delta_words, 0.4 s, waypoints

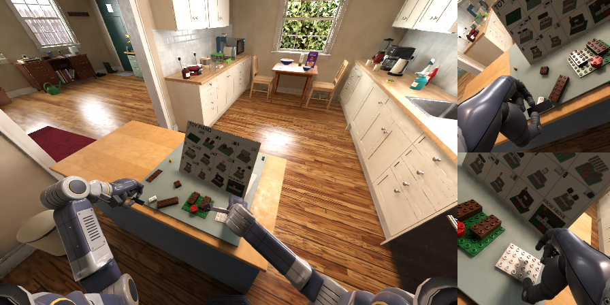R 3 634 323, -18 98 4, 20 0 98, 37, tips 15 11 113, 15 83 114, 6 43 74, -10 40 66, -21 39 60. L -366 539 328, -1 100 0, -28 0 -96, 4, tips 17 -32 107, 18 -59 108, 6 -44 67, -10 -42 59, -22 -41 54. Base. Camera 1554, 0 66 75, 100 0 0

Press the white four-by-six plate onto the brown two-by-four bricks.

R left 10 down 1 away 2 cw 3 tipleft 1 close 1t500500500i500500500m500500501r500500500l500500500 L right 0 tipaway 0 close 4t500499499i501504498m500500499r500500500l500500500 B500500500
